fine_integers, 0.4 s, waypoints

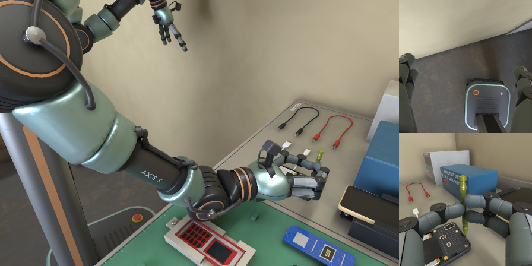R 339 -516 80, 97 -24 -2, -24 -97 1, 0, tips 0 -10 130, 12 6 131, -12 7 131. L 439 242 161, 37 0 -93, 0 -100 0, 126, tips 0 75 145, 12 -74 147, -12 -74 147. Base. Camera -73 -733 398, 47 72 -51, 84 -54 0
33858,-51614,7990,21116,-2446,20649,0,0,-983,13025,1152,644,13126,-1152,676,13130,43942,24179,16066,-30818,5,-5940,12610,0,7515,14544,1152,-7409,14653,-1151,-7409,14653,0,0,0

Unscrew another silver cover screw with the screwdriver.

33866,-51465,7788,22986,1598,22413,0,0,641,12100,1151,-1152,11633,-1152,-1232,11350,43949,24193,16069,-30822,17,-5860,12610,0,7515,14544,1151,-7410,14652,-1152,-7410,14652,-5,1,3
